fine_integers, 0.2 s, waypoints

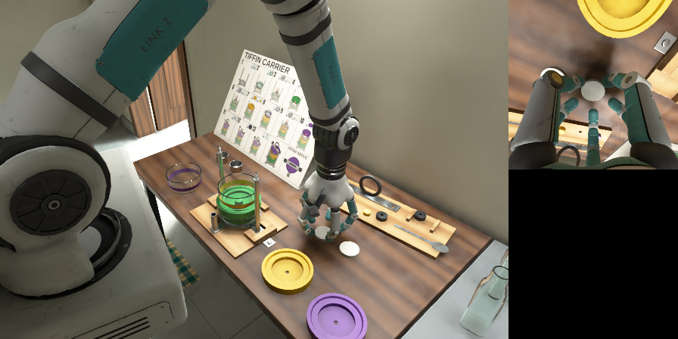R 538 116 793, 0 0 -100, 31 95 -1, 54, tips 0 -35 147, 33 -11 147, 21 28 146, -20 28 146, -33 -11 146. Base. Camera 132 -368 1384, 35 74 -57, 89 -45 -3
53765,11594,79267,-4884,-31002,81,5370,0,-3501,14686,3332,-1063,14668,2053,2782,14638,-2035,2843,14649,-3277,-1101,14648,0,0,0

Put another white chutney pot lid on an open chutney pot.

53785,11657,77574,-4891,-31030,66,5399,0,-3509,14684,3369,-1063,14679,2083,2805,14649,-2065,2865,14659,-3312,-1110,14659,2,-3,1
